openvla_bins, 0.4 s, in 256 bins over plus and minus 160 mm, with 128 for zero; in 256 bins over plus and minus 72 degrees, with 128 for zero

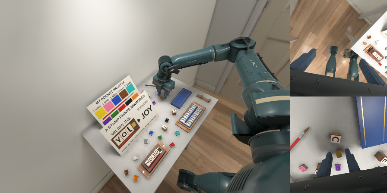R 97 -7 763, 3 67 74, 74 48 -47, 33. L -97 302 244, 8 63 77, 26 -76 59, 110. Base. Camera 623, -8 -63 -77

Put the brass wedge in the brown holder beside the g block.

129 131 132 128 128 128 76 128 128 128 128 128 128 255 128 128 128
